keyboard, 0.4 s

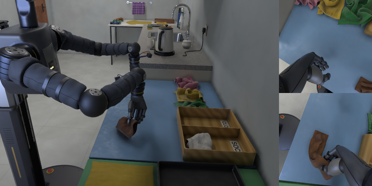R -33 579 893, -26 75 -61, 31 66 68, 6, tips 16 36 125, 22 57 126, 4 58 125, -12 52 122, -27 53 110. L -21 543 1212, -28 74 -61, -44 -67 -60, 14, tips 15 -32 124, 21 -61 125, 4 -62 125, -12 -62 121, -28 -64 109. Base. Camera 670, 1 43 90, 100 -2 0

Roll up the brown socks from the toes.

R> d4 r3 w11 k8 q3 j4 x6 middle 0 -1 1 L> x1
